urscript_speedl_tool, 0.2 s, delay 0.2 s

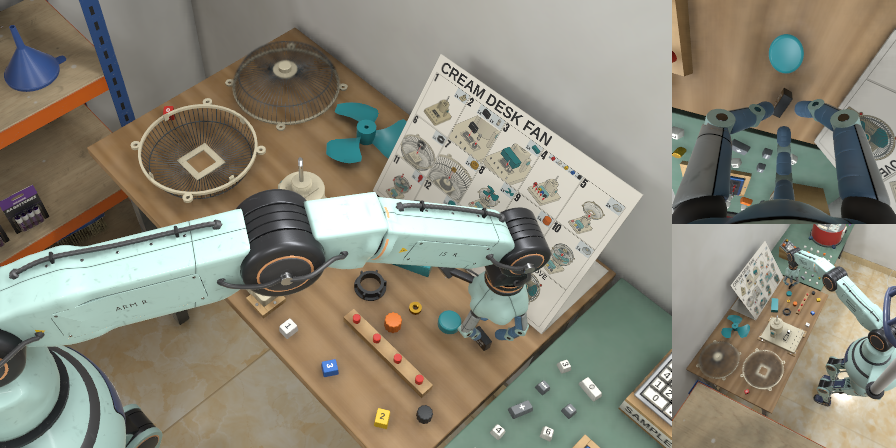R 252 1117 586, 0 100 0, 85 0 53, 29, tips 0 -22 146, 20 11 146, -20 11 146. Base. Camera 1168, 0 81 58, 100 0 0

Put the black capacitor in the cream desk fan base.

speedl(in_tool([0.004, 0.002, 0.033, -0.03, 0.01, 0.00]), a=5)
rq_move(203)
set_thumb([0.000, 0.000, 0.000])
set_index([0.000, 0.000, 0.000])
set_middle([0.000, 0.000, 0.000])
set_base([0.000, 0.000, 0.00])
